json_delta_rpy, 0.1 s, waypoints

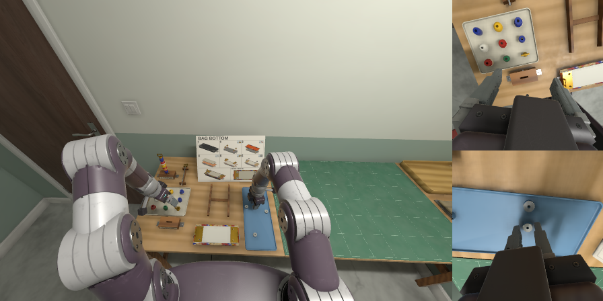R 488 -140 34, -1 0 -100, 96 29 -1, 27. L 416 296 190, 23 -10 -97, -38 -92 1, 94. Base. Camera 26 4 886, 72 2 -69, 3 -100 0

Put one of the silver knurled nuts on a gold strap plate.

{"right": {"position": {"x": 0.1, "y": 0.4, "z": -14.8}, "rotation": {"roll": 0.1, "pitch": -0.2, "yaw": 0.0}}, "left": {"position": {"x": -0.7, "y": 0.5, "z": 0.7}}, "base": {"forward": 0.7, "left": -0.2, "turn_left": 0.1}}
